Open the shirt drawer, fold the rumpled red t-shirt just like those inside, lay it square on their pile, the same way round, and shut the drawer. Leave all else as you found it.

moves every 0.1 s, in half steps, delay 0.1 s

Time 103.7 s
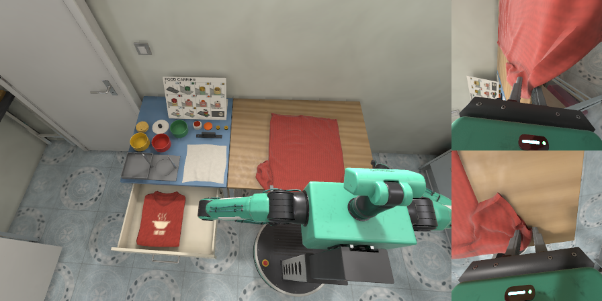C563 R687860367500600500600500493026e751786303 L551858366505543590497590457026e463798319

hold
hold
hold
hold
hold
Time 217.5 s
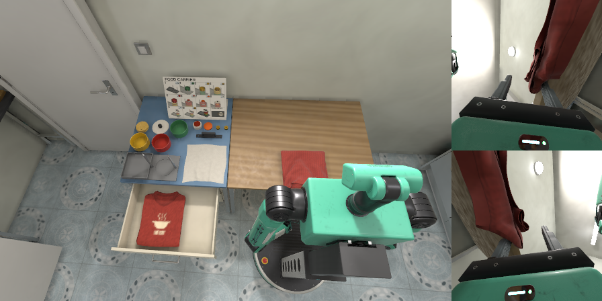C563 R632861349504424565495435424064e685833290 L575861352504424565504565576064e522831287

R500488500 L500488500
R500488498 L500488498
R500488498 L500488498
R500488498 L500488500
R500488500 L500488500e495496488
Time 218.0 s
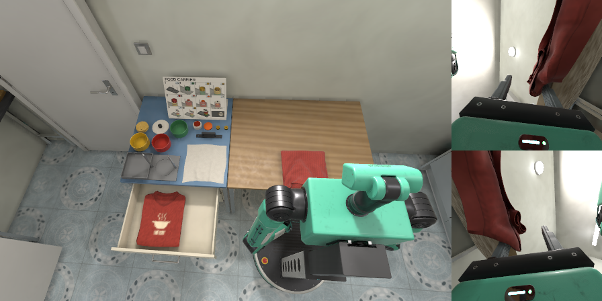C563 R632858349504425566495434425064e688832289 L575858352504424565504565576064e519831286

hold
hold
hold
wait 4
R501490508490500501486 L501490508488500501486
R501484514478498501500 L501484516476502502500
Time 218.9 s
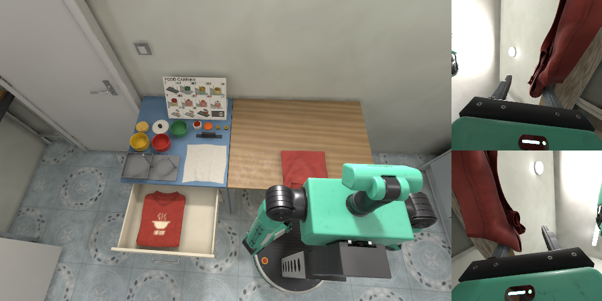C563 R632857349504425566495434425064e689832288 L575857352504424565504565576064e519830284

R501486512472498502500 L501486514470502502500
R501490508470500502500 L503490508470500502500
R500494506472500502500 L500494506470500502500
R500494506472500502500 L500494506470500502500
R500494506470500502500 L500494506470500502500
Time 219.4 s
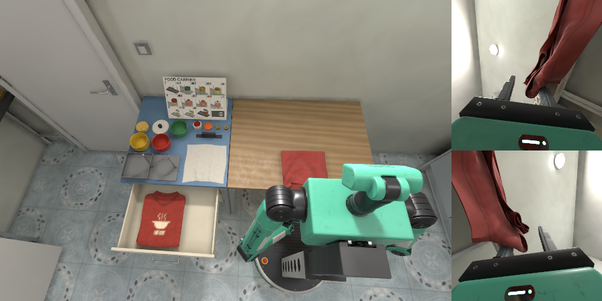C563 R632854352505443582497418443050e697828282 L575854356505444583504583556050e511825275

R500494506470498502500 L500494506472500502500
R500494506470498502500 L500494506470500502500
R500494506472500502500 L500494506470500502500e485474461
R500496506470500502500 L501496508470500502500
R501498508468500502500 L501498508470500502500
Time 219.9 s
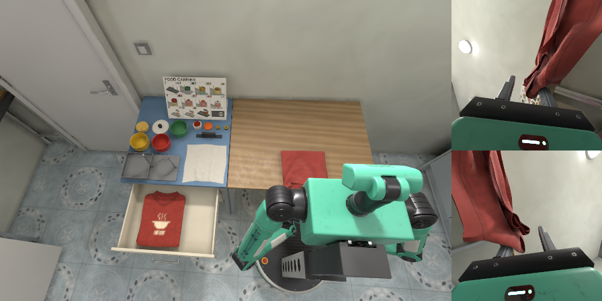C563 R632852354506468595498405468050e704823275 L575852358506469595502595531050e505819266

R501498510468500502500 L501500508468500502500
R501498510470500502500 L501500508468500502500
R501498508468500500500 L499498510468500502500
R501498508468500500500 L501498508468500502500
R501498508468500502500 L501498508468500502500e527476452
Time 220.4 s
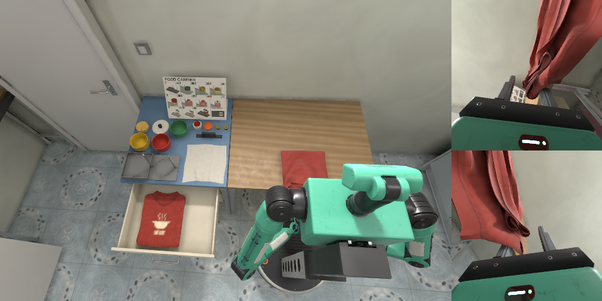C563 R632852357506498600500400498050e708819269 L575852360506498600500600502050e505813256

R501500508470500502500 L500500506468500502500e539474447
R500500506470498502500 L500500506468500502500
R500498506470500502500 L500498506470500502500
R500500506470500502500 L500500506472500502500
R498502506472500502500 L500502506472500502500
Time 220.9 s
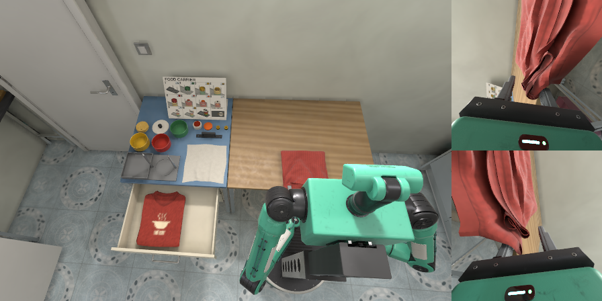C563 R633852358506527596501404527050e709816264 L576852362506528596498596472050e516806243

R499502508474500502500 L498504506472500502500
R501502508474500502500 L498504506474500502500
R500502506474500502500 L498504506474500502500
R498502506474500502500 L500504506474500502500
R498502506474500502500 L500504506472500502500
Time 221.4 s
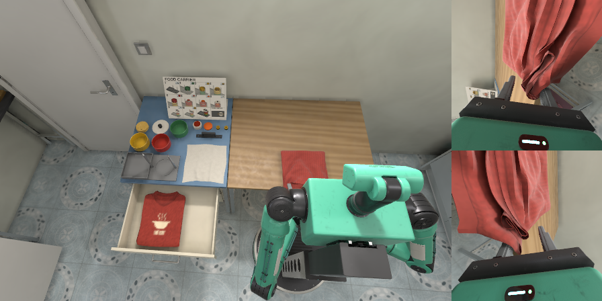C563 R633852360505550586503414550050e708817264 L576853364505551586497586450050e524805240

R500504506474500502500 L500504504472500502500
R500502506474500502500 L500502504474500502500
R500502504476500502500 L502502504476500502500
R498502500484500501500 L500502502484500501500
hold
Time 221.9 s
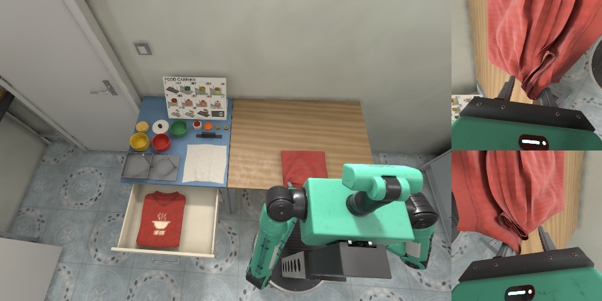C563 R633853361504570572504428570050e705820268 L576854365504570571496571430050e521813249

R500498500
hold
hold
hold
R500500502
hold
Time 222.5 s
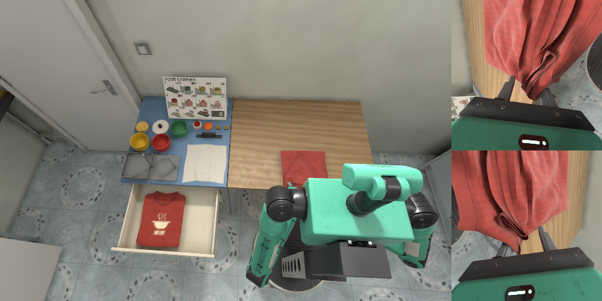C563 R633853361504571570505430571050e705821269 L576854365504572569496570428050e521814250

hold
hold
R500500498500500500497 L500500498502500500497
R500502496502500500496 L500500494502500500496
R500502494502500500497 L499500492502500500500
R500502494502498500500 L499500492504500500497
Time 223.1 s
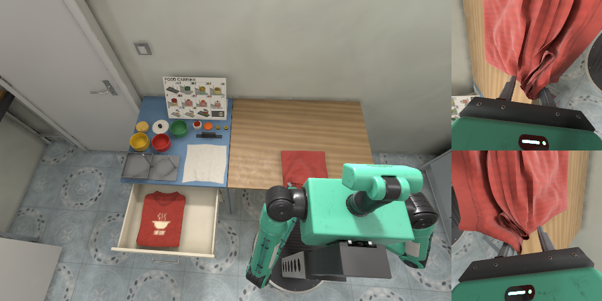C563 R633854361504571570505429571044e705820269 L576854364504571570496570429046e521813249

R498504496502498500497 L499502492504500500500
R498504496502500500500 L499502492504500500497
R498504494502500500497 L499502492504500500500
R500504494502500500500 L497502492504500500497
R500504494502500500497 L499502492
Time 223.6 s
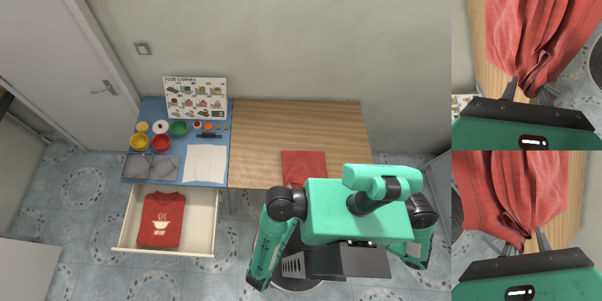C563 R632855360504570572504428569038e706820267 L576854362504568573496573432037e521810246

R500502496 L499502492504500500497
R500502496502500500497 L499502492
R500502496 L497500492502500500497
R498502496502500500497 L498500496502500500500
L500500500502500500497
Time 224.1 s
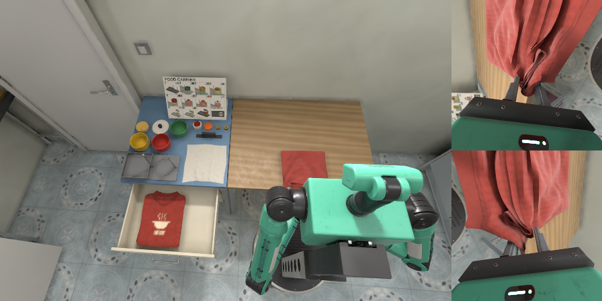C563 R632856359504568573504427568029e706819266 L575855360505566575496575434031e520808244

R500500500500500500497
L500498500500500500497
R500498502500500500497
L500500500500500500497
R498498500500500500497
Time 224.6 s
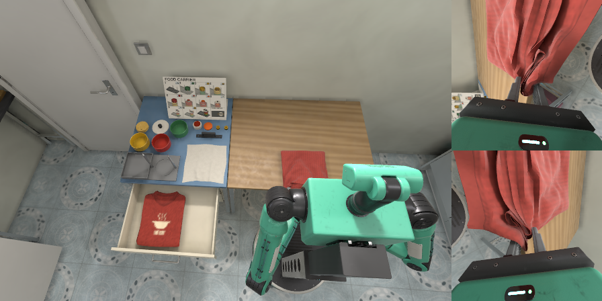C563 R632856359504568573504427568023e706819266 L576855360505566575496575434022e520808243

L498500500500500500497
R500498500500500500497
L500498500500500500497
R500500502500500500497
L500500500500500500497
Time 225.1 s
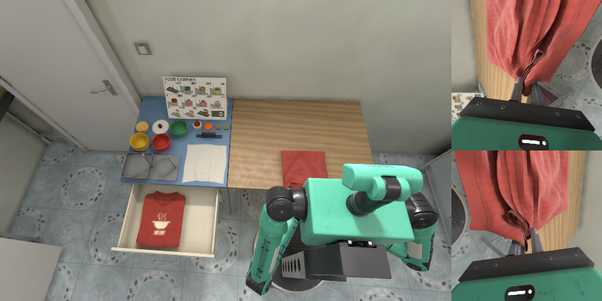C563 R632856359504568573504427568014e706819266 L576855360505566575496575434017e520808243

R498500500500500500497
R498500500500500500493 L498500500500500500493
R500500500500500500494 L498500500500500500493
R500498500
Re502502506
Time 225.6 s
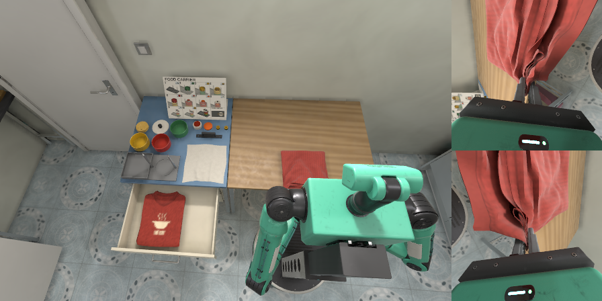C563 R632856359504568573504427568007e706819266 L575855360505566575496575434008e520808243

L500498500
hold
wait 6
R500500498
R500502498
hold
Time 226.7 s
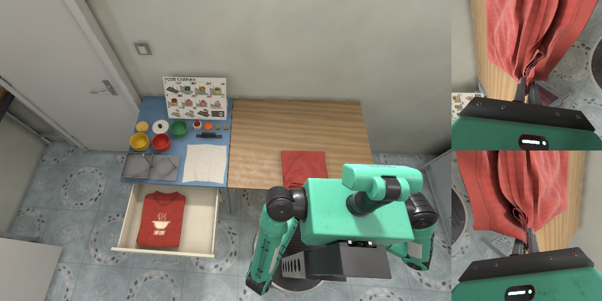C563 R632856359504568573504427568007e707819267 L575855360505566575496575434008e520808243

hold
hold
hold
Le492502507
Le462514529
L500500502e433522553
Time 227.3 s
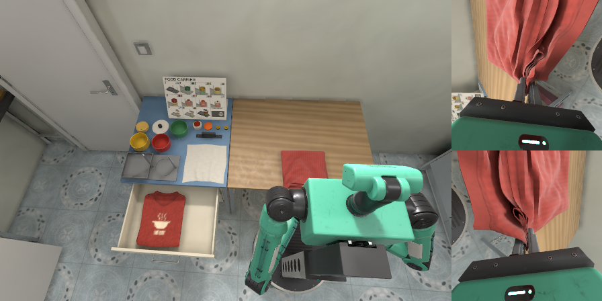C563 R632856358504568573504427568007e707819266 L576855360505566575496575434008e520808244

Le424524565
Le427522571
Le433520575
Le437518578
Le443516580
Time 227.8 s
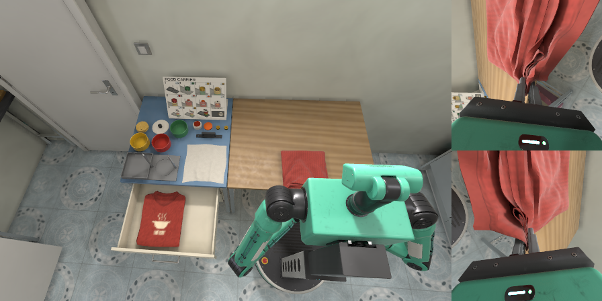C563 R632856358504568573504427568007e707819266 L576855360505566575496575434008e501814260

Le447512582
Le454510585
Le460508585
Le466506584
Le470504586
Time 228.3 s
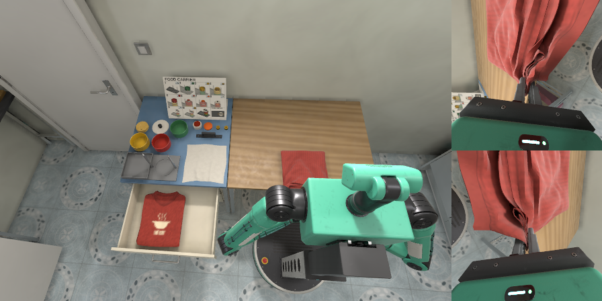C563 R632856359504568573504427568007e707819266 L576855360505566575496575434008e488817283

Le474502586
Le480498586
L498498500e485496583
L498500500e489496581
Le493496583
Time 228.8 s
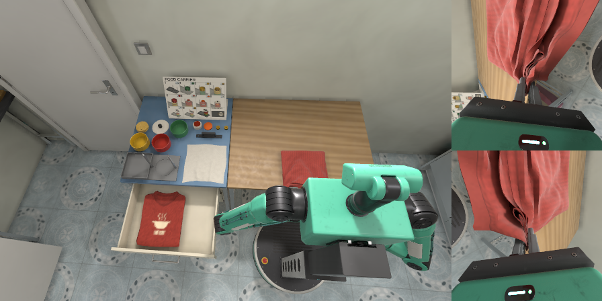C563 R632856359504568573504427568007e707819266 L575855360505566575496575434008e481817306

Le499494582
Le503492580
Le507490580
Le511488579
L502498500e515486579
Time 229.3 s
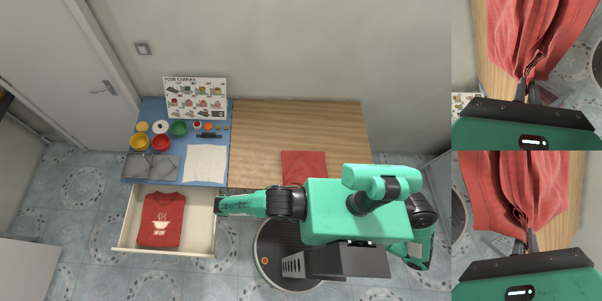C563 R632856359504568573504427568007e707819266 L575855360505566575496575434008e480815328

Le519486577
Le521484577
L500500500e523484571
Re520504535 Le517490543
Re539504570
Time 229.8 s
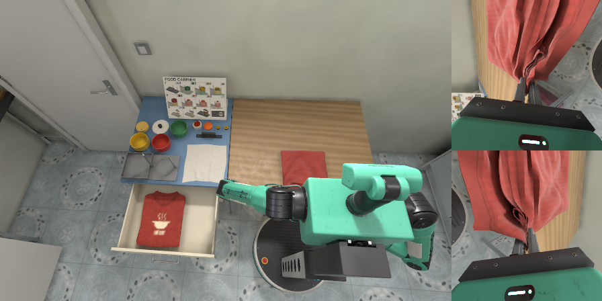C563 R632856359504568573504427568007e707819266 L575855360505566575496575434008e485811348

Re544502583
R500500498e538500584
Re534498584
Re528496584
Re524494583
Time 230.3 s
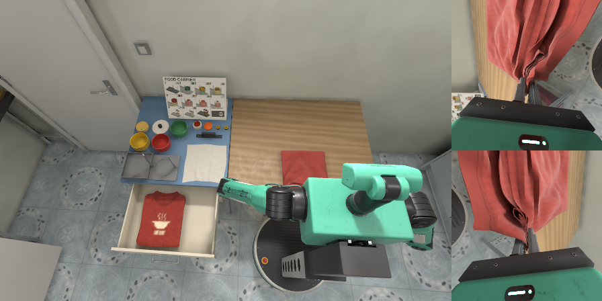C563 R632856359504568573504426568007e717819287 L576855360505566575496575434008e486810350

R500500498e520494583
R502500498498500498500e516492583
Re511488581
Re507486582
Re503486582
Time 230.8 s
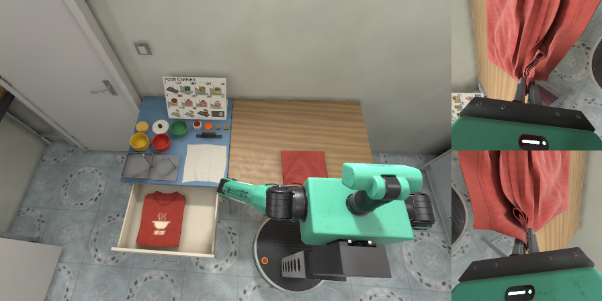C563 R632856359505568573504427568007e722817309 L576855360505566575496575434008e486810350

Re499486582
Re495484580
R500500498e491480581
Re487478581
Re483478581
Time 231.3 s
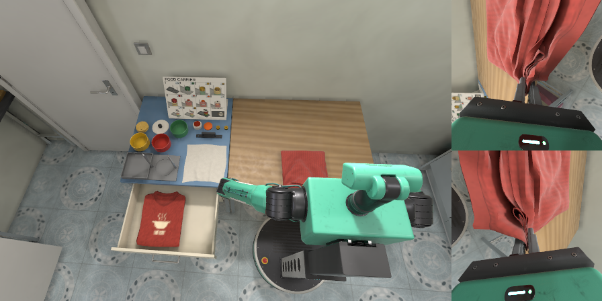C563 R632856359504568573504427568007e721813331 L576855360505566575496575434008e486810350

Re479476580
R500498498e475474578
Re469472578
R500500498e465470576
Re461468575
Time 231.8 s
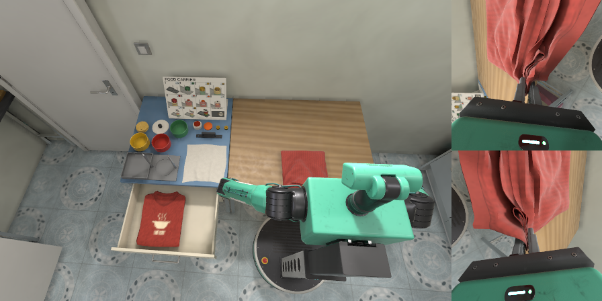C563 R632856359504568573504427568007e715806352 L576855360505566575496575434008e486810350

Re457468573
R502498498e452466569
Re450464565
R502488504498500498500 L500488504498498500500
R501474510496500498500 L501474510496498500500
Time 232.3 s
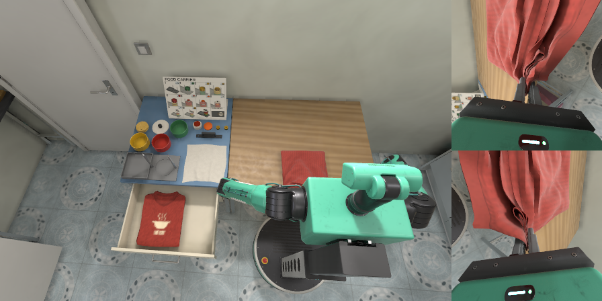C563 R632856359504568573504427568007e702797371 L575855360505566575496575434008e486810350

R503466514494500500500 L501466514494500500500
R503466514494500500500 L501468514492500501500
R501466514 L501468516494500500500
R501464514496500498500 L501468516494500500500e499488522
R501464520494500498500 L501466520492498501500e500486526
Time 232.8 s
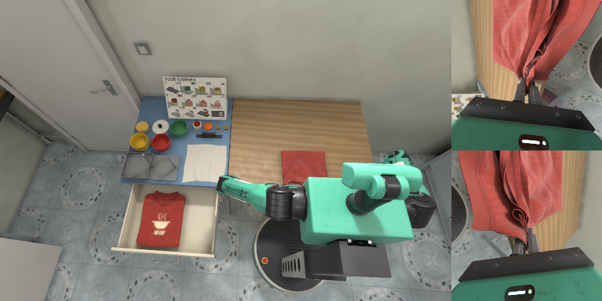C563 R633847363504571570504430571007e705791375 L576847365504571570496571429008e485808353

R502466526494502500500 L502464526492498501500
R502466528494502500500 L502464528494500500500
R502466528492500501500 L502464528494500500500
R502464528492498501500 L502464528492500501500
R504464528494500500500 L502466530492500501500
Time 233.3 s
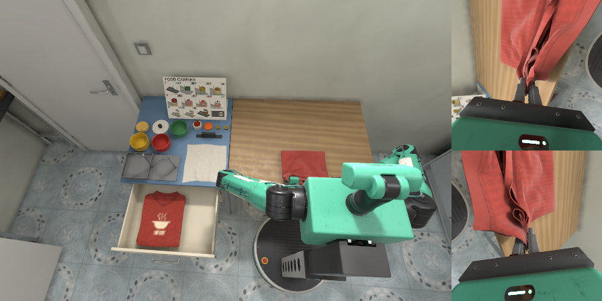C563 R633838370505576565504435576007e710782378 L576837372504576565496565424008e484804359

R502464526494500500500 L502466528492500501500
R502464526492500501500e519456511 L502464528492500501500
R502466528492500501500e519454511 L502464528494500500500e502476530
R502466528492500501500 L502464528494500500500e503468540
R504464528492500501500 L502464530492500501500e503466538
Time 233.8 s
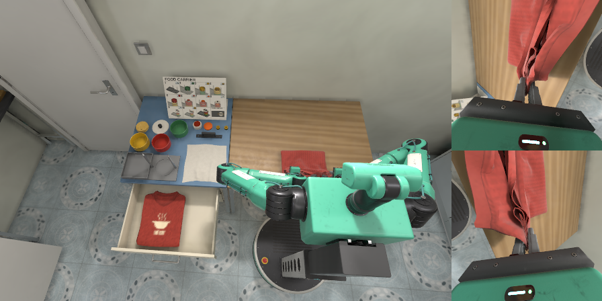C563 R633829378504580559505440580007e715772381 L576828381504580560495560420008e485798366

R502464528492500501500 L502464530492500501500e502472530
R502464528494500500500 L502464528492500501500e502476524
R502464526494500500500 L502464528492500501500
R502464526492500501500 L502464528492498501500
R502466528492500501500 L502464528494498500500
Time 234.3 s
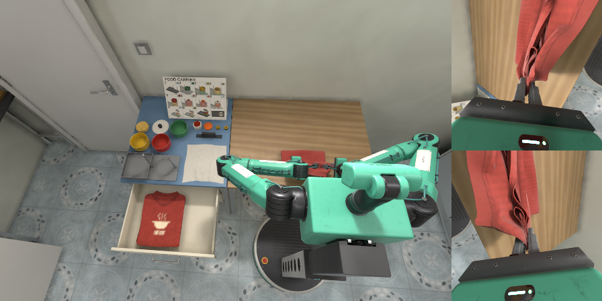C563 R634819386503584554505446584007e720761382 L577819389503585553495553416008e485791374

R502464528492500501500 L502464528494500500500
R502464528492500501500 L502464528492500501500
R502464528492500501500 L502464528492500501500
R502464528492500501500 L502464528492500501500
R502464528494500500500 L502462528492500501500e500460528
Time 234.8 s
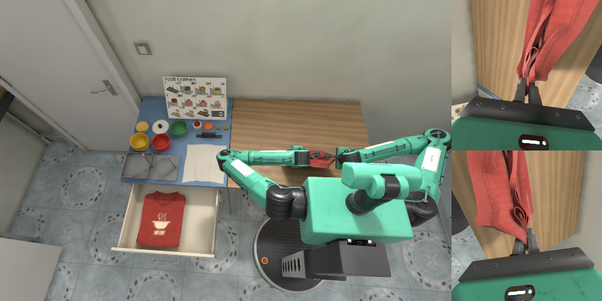C563 R635810395503588547505453588007e723752381 L577809397503588547495547412008e487785379

R502464526494500500500 L500464528494500500500e496444532
R502464526492500501500 L500464528494500500500e494438530
R502464528492500501500 L502462528492500501500e496438528
R501460522494500500500 L501458522494500500500e496438526
R503456514496500500500 L501456516496500500500e496436524
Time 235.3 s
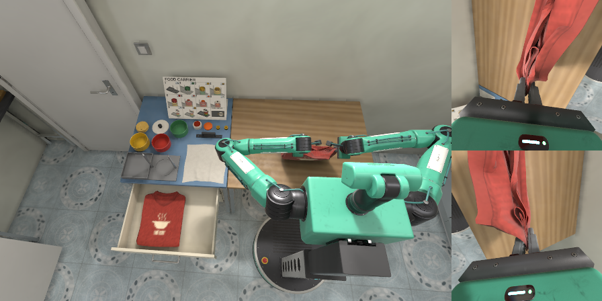C563 R635800403503591541505459591007e726744381 L578800406502591541495541409008e486771387

R501454510496500498500 L501454512496500500500e497450518
R501454510 L501452510496500500500e501452516
R499452512498500500500 L501452512496500500500e501444516
R501452512496500500500 L501452512e499450512
R501452512 L501452512496500500500e499452510
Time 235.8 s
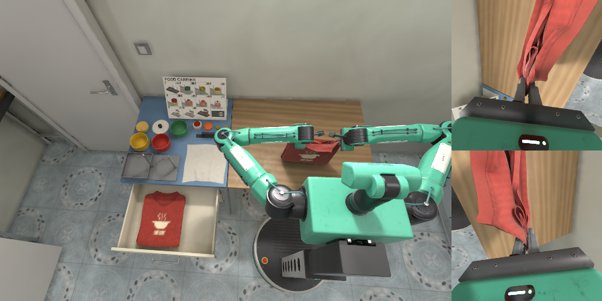C563 R635788406503592538505462592007e726736381 L578787410502593538495538408008e486756392

R501454510496500500500 L501454512e497448508
R500470506 L500468506498500500500e500460506
R500488502 L500486500e500482502
hold
hold
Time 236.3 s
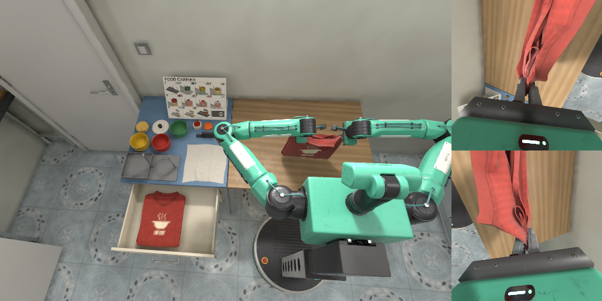C563 R635780409502593536505464593007e726731381 L578780412502593536494536407008e486745394

hold
R500498496
hold
hold
hold
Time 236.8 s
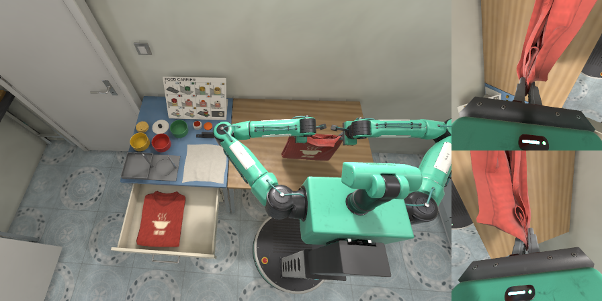C563 R635780408502593536505464593007e726731381 L578780412502593536494536407008e486745394

hold
hold
R502498496
L500496496
hold
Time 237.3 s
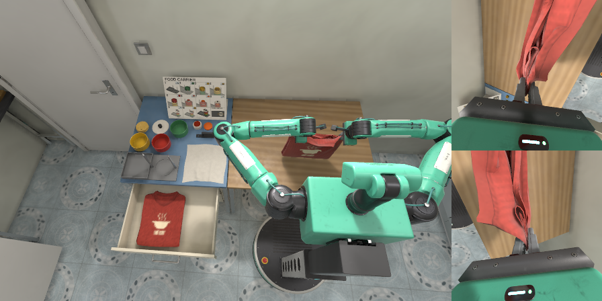C563 R636780408502593536505464593007e726731381 L578780412502593536494536407008e486745394

hold
hold
hold
hold
hold
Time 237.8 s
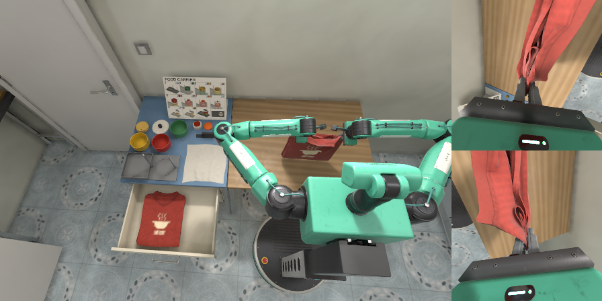C563 R636780408502593536505464593007e726731381 L578780412502593536494536407008e486745394

hold
hold
hold
hold
hold
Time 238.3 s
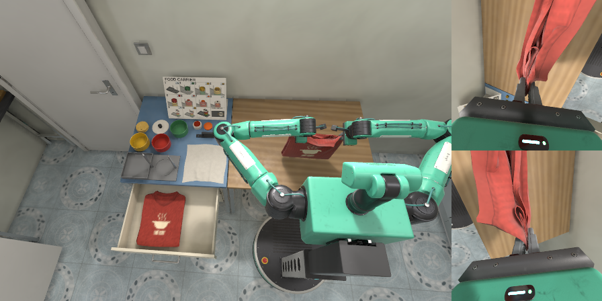C563 R636780408502593536505464593007e726731381 L578780412502593536494536407008e486745394

R500498496494500500500 L500500496494500500500
R502500494490500501500 L500502496488500501500
R502502494488500501500 L498504496486500499500
R502502496486500501500 L498504494488500499500
R502502496486502501500 L498502494488500501500
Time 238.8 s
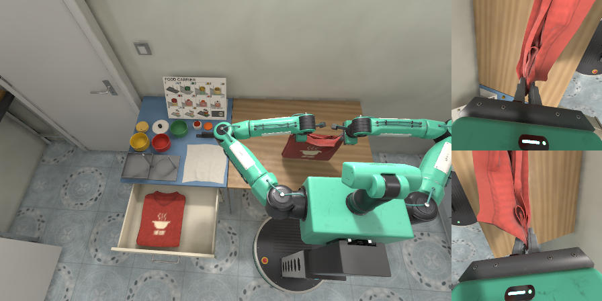C563 R636781408502596529505471596007e726731381 L578781411502596528494528404008e486746394

R502502494486502501500 L498502494486500501500
R504502494486500501500 L498502496486500501500
R504502494488500501500 L498502496488500501500
R504500494488500501500 L498502494488500501500
R502500494488500501500 L498502494488500501500
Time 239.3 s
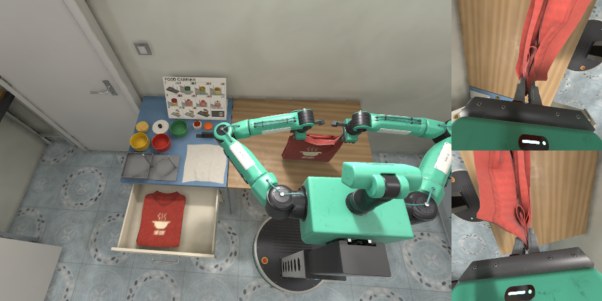C563 R636782407501599517506483598007e727733380 L577782411502599517494517402008e486746394

R502500496492500501500 L500500496492500501500
hold
hold
hold
hold
B499501500
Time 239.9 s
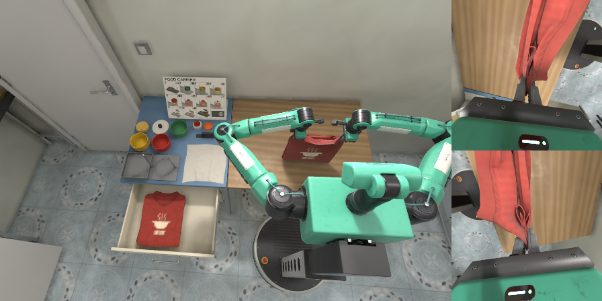C563 R637782407501599512506488599007e727733380 L577782410501599512494512401008e486747394

B494504500
B485509500
B476514500
B467519500
B459524500
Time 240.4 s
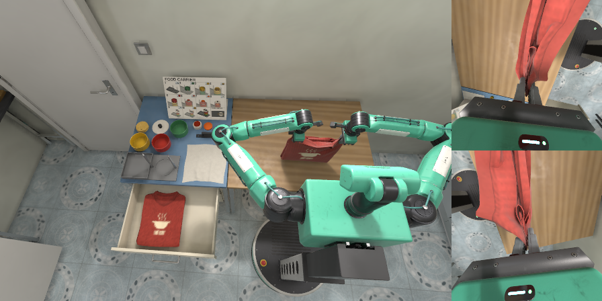C563 R634782402500599512506488599007e723733375 L574782406501599512494512401008e482747389

B453528500
B449531500
B445533500
B444534500
B443534500
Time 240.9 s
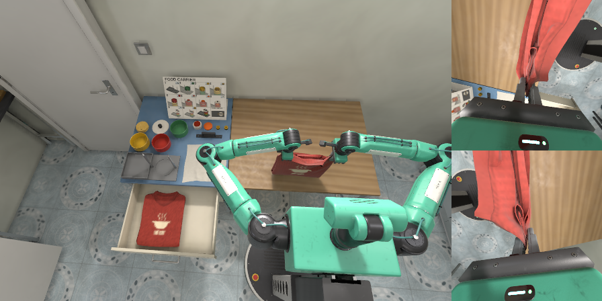C563 R616782376501599512506488599007e706733350 L556782380501599512494512401008e465747364

B444534500
R500498498 B446532501
B451529500
B457526500
B464522500
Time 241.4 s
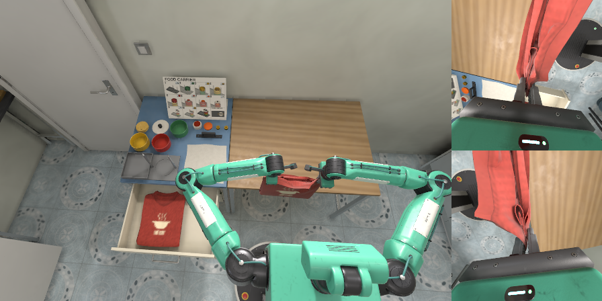C563 R596782347501599512506487599007e686733322 L536782351502599512494512401008e446747335

L502500500 B472516500
B481511500
B491506500
B497504500
B499506500
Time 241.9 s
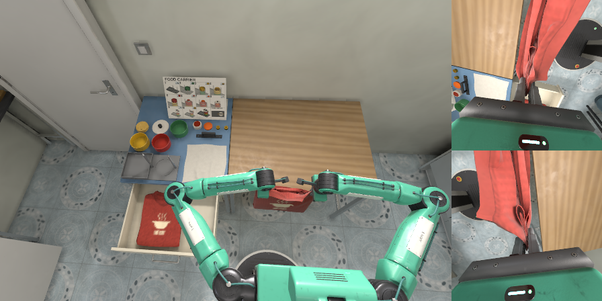C563 R587782335501599513506487599007e677733309 L527782338502599512494512401008e437747323

B498512500
B497519500
B495525500
B494531501
B493537501
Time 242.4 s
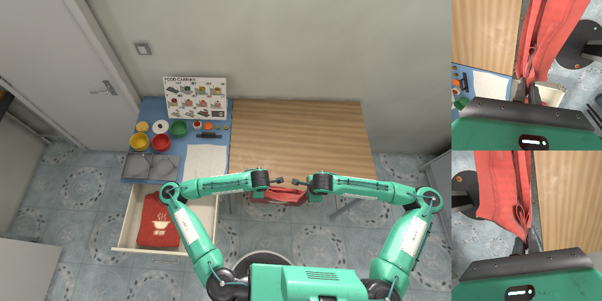C563 R580782334501599512506488599007e669733308 L520782338501599512494512401008e429747321

B493543500
B492547500
B491551500
B489557500
B489560500
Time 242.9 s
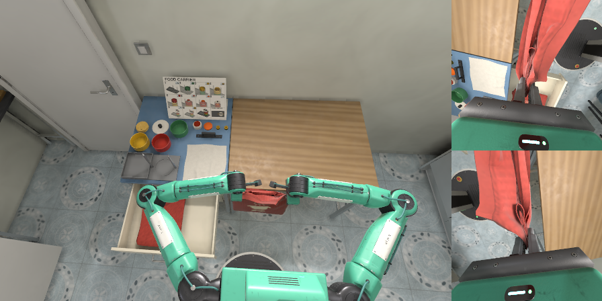C563 R556782332501599512506488599007e645733305 L496782335501599512495512401008e404747318

B488564501
B488566501
B487568500
B487569500
B487572501
